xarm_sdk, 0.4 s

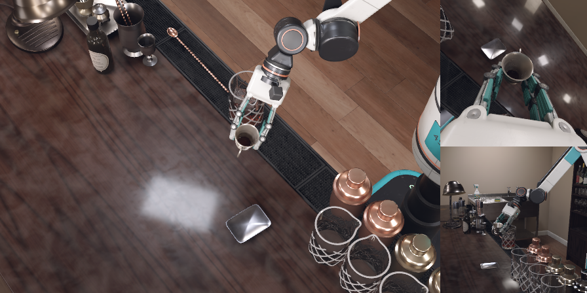R 614 -275 1224, 63 19 -75, 50 -84 21, 47. Camera 1144 314 2531, -30 -40 -87, -78 63 -2
arm.set_servo_cartesian([613.8, -274.8, 1223.6, 164.2, -38.7, 41.0])
arm.set_gripper_position(331)

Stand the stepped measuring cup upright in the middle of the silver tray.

arm.set_servo_cartesian([668.7, -203.4, 1180.8, 175.5, -47.6, 38.1])
arm.set_gripper_position(264)
